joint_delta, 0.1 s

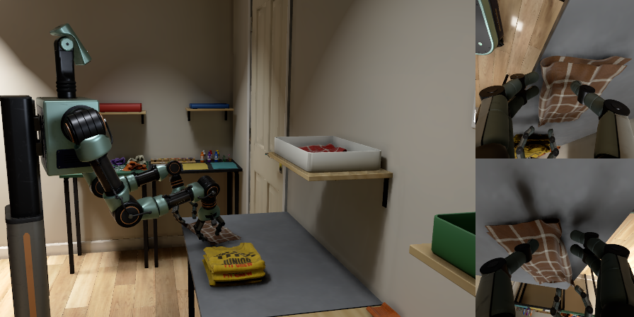R joints 17 -8 86 11 -93 -170, 548 -113 802, 17 32 -93, -98 14 -13, 45, tips 0 -32 146, 12 30 147, -12 31 146. L joints 17 -7 87 11 -93 -170, 547 117 802, 17 -32 -93, 98 15 13, 46, tips 0 32 145, 12 -31 146, -12 -31 147. Torso joints 723. Base. Camera -146 -1594 1413, 48 86 -18, 87 -48 1

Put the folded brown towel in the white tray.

R519499506495469508501t500500500i500501500m500500500 L521500504496465506501t500500500i500500500m500499500 B500500500
